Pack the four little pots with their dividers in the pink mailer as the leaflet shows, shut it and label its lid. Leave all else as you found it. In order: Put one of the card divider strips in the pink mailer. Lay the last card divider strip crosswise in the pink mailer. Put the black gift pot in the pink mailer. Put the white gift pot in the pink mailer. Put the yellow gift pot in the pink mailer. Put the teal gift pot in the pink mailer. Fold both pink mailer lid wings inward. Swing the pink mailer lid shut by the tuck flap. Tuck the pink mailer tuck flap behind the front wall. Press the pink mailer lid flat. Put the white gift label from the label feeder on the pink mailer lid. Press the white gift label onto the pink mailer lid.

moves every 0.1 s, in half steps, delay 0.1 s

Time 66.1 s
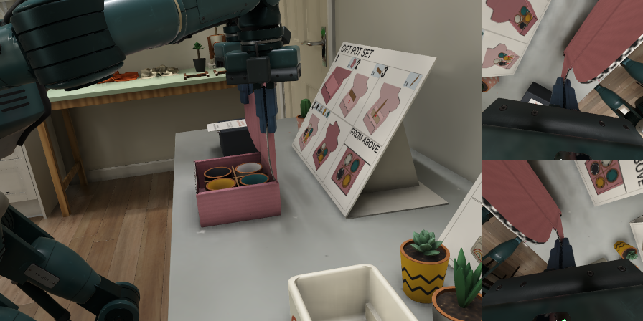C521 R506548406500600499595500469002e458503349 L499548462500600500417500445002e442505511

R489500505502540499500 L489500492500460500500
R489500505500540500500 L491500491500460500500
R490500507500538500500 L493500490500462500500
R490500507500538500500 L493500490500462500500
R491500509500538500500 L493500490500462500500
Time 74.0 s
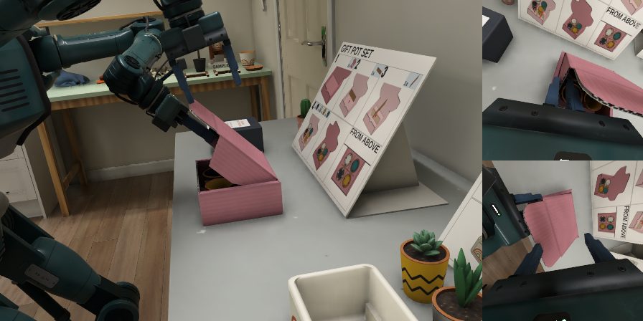C521 R485535432524597503596476514082e456486356 L479563449570570510522491403016e440510518

hold
hold
L480480496
L462462498501498502524
L463464520510490502500
L477478549515484504500e495474507
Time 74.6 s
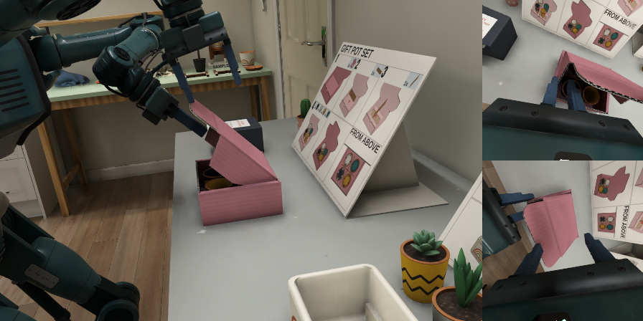C521 R485535431524597503596476514082e456486356 L473557451569571514525494403028e440507518

L498480570502494514500e466480563
R497504499 L519480582487506524500e436488606
R484518499499500498500 L548488572480512527500
R469534495500500496500 L573498549477512526500
R464542495502500495500 L585514524477512526500
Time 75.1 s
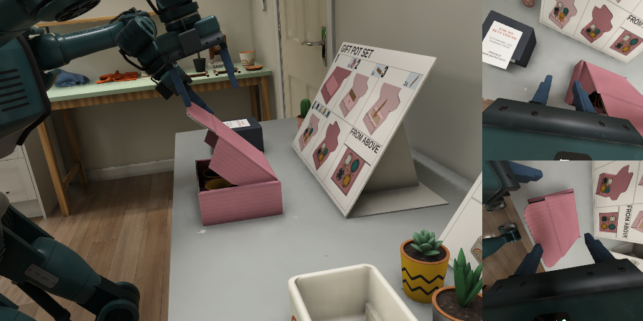C521 R481539431526597503596474514082e456487354 L481554469554584504523490403040e427506538

R466546494502500495500 L589530501480512527500
R469548495500500496500 L588542480480514527500
R471550496500500496500 L582548463479514526500
R474552497500500496500 L573552449479512526500
R476552496500500496500 L565552436479512526500
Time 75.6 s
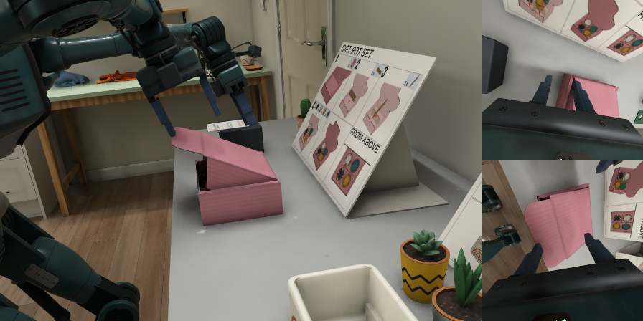C521 R473552430530595504594469513082e457491352 L504565463529594481516476404040e435514527

R481552498500500496500e506514504 L552552424479512526500
R486554498500500496500e506516508 L539552415479514526500
R488554499502500495500e507522505 L517550410481514525500
R490554498502500495500e507522505 L496546413483512524500
R495544498501500493500e507520505 L481536434489506514500
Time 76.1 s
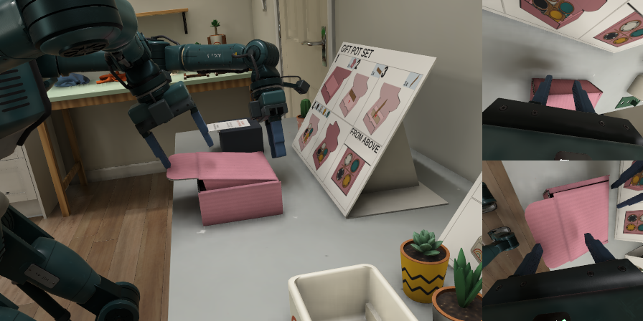C521 R469567429535593505593464513082e458496353 L512578441503592461513461409040e445524499

R500536500500500491500 L477528458495502507500
R503532501501500488500 L486516480
R507530501503500488500 L494506492
R513530500501500488500
R514528502500500491500
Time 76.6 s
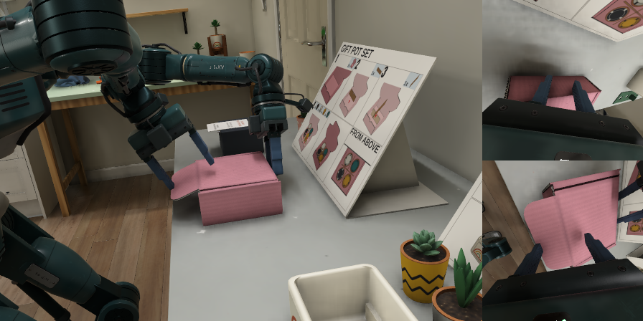C521 R470575429544589506589455513082e460501356 L510581436500591459513459410041e445527497

R504516500500500504500
R493506499498500519514
R486500498495500527500
R483496497497500526522
R490494498499500516500
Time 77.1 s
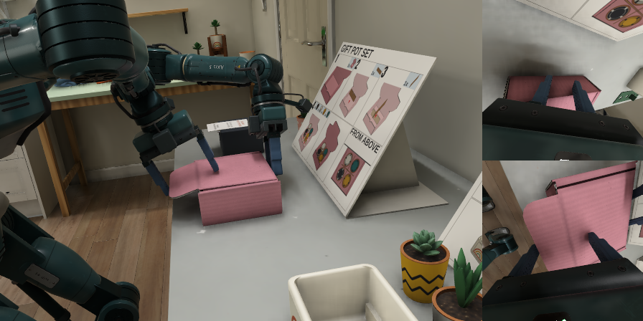C521 R468577429530595504594470513104e460502355 L509582435500591459513459410040e445527497

hold
hold
hold
hold
R520500504499500503500
R538500506
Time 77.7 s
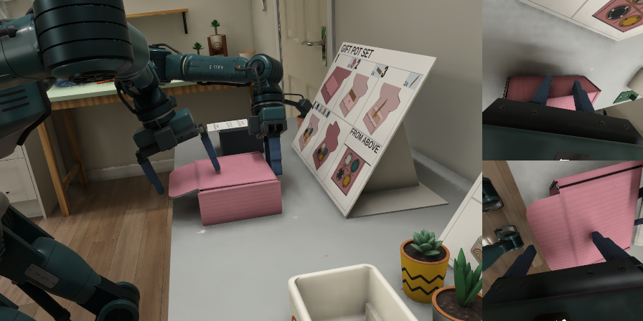C521 R469577429527596503595473514109e460503355 L509581435500591459513459410040e445527497

R533498504502500495500
R523492502504500485500
R523488502503502483500e498486501
R525488501500502487500
R526488503500500491500
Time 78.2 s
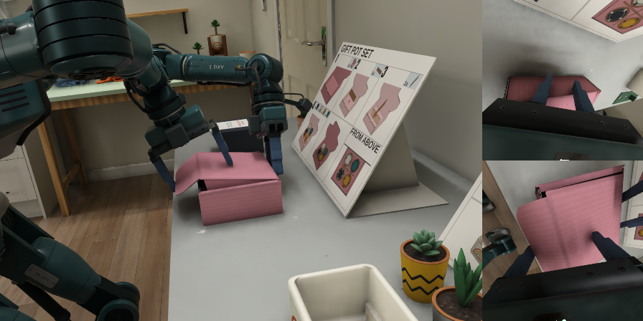C521 R475575430534594505593465513110e460501355 L510581435500591459513459410040e445527497

R526484503500500496497
R526478503500500500500
R523478502500500504494
R522482500500500504500
R522488500499502503494
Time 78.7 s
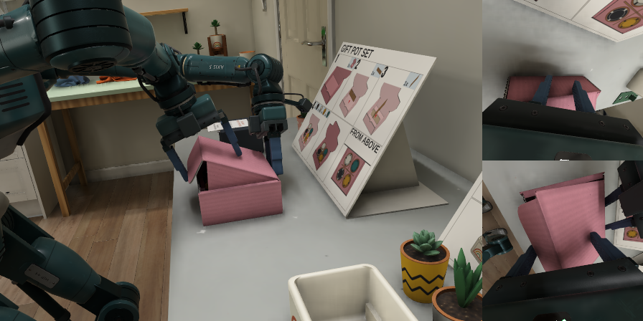C521 R481570431532595505594468514102e460499355 L510581435500591459513459410040e445527497

R519494502500502500500
R514498502499500498493
R512504501499500507500 L497500499500502500500
R509510500498500519500
R504508500498500519500
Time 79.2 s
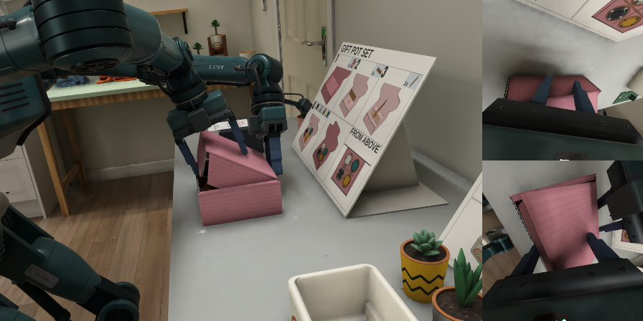C521 R485570431526597504596474513091e460500356 L509581435500591459513459410040e445527497

R497510499497500517500
R490512498499500516500
R486516498499500516500
R485518496497500521500
R488518497498500523500
